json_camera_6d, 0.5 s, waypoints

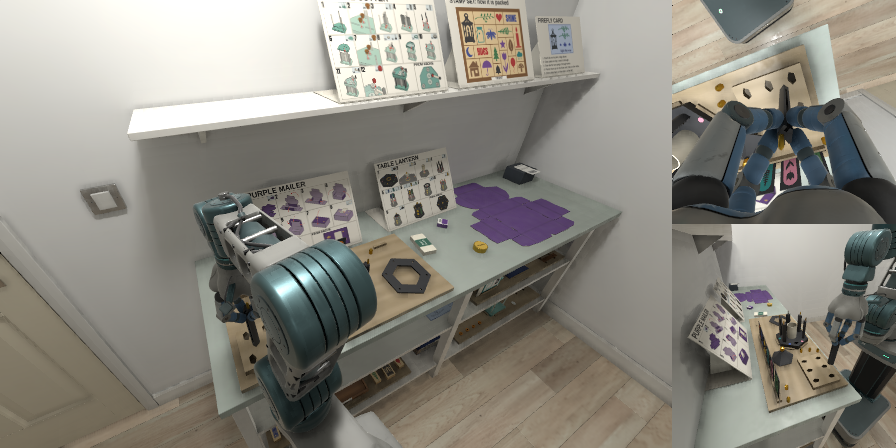R -201 199 638, -1 81 59, -80 -35 48, 14, tips 0 -14 157, 17 0 157, 0 19 157, -16 0 157. Base. Camera 752, 0 -81 -58
{"arm": {"position": [-0.201, 0.199, 0.638], "rotation": [-0.599, 0.467, -0.651, -0.801, -0.354, 0.483], "gripper": 0.014, "thumb": [0.000, -0.014, 0.157], "index": [0.017, 0.000, 0.157], "middle": [0.000, 0.019, 0.157], "ring": [-0.016, 0.000, 0.157]}, "base": [0.000, 0.000, 0.000]}

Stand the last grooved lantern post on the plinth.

{"arm": {"position": [-0.150, 0.146, 0.657], "rotation": [-0.998, 0.036, -0.052, -0.063, -0.583, 0.810], "gripper": 0.000, "thumb": [0.000, 0.001, 0.148], "index": [-0.008, 0.001, 0.142], "middle": [0.000, -0.007, 0.141], "ring": [0.009, 0.001, 0.141]}, "base": [0.000, 0.000, 0.000]}
